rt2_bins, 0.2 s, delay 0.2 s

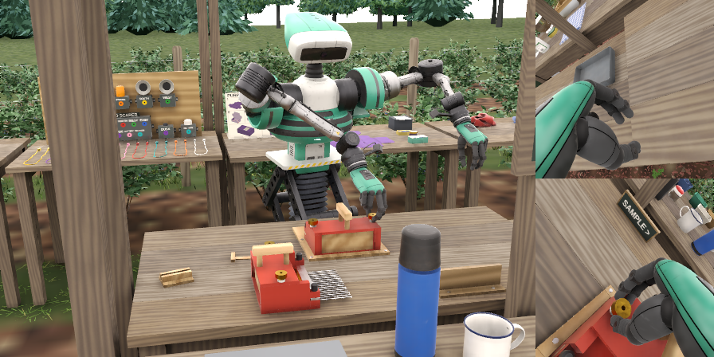R 552 -69 940, 0 0 -100, 99 14 0, 19, tips 16 29 124, 24 63 125, 6 65 125, -10 43 55, -22 42 50. L 432 378 1009, 0 2 -100, -100 -8 0, 32, tips 15 -23 124, 24 -70 126, 6 -70 125, -10 -40 66, -21 -39 59. Base. Camera 1879 -911 1505, -90 35 -28, 37 93 -3

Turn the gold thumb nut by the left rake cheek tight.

0 128 128 128 128 128 43 243 128 128 128 128 128 128 128 128 128 128 128 128 128 128 128 128 128 128 128 128 128 171 128 128 128 128 128 128 128 128 128 128 128 128 128 128 128 128 128 128
